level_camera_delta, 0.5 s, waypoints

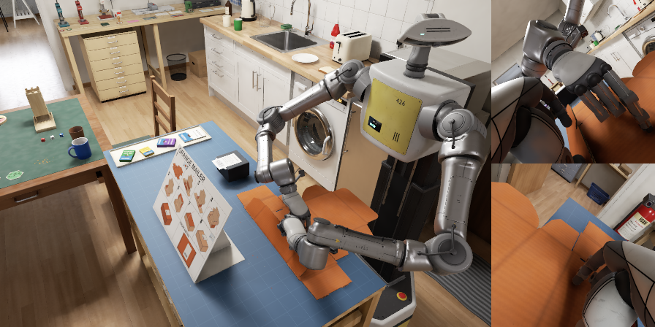R 195 974 924, 1 100 -1, 46 -1 -89, 55, tips 11 1 133, 17 97 136, 7 47 78, -11 44 69. L 141 932 847, -20 87 46, 23 50 -84, 24, tips 15 -23 121, 17 -80 123, 7 -47 81, -11 -44 71. Base. Camera 992, -1 59 81, 100 1 0

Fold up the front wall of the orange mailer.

R498518502501501501498t500503501i499500500m500500500r500500500 L502507501501498499502t499502501i500500500m500500500r500500500
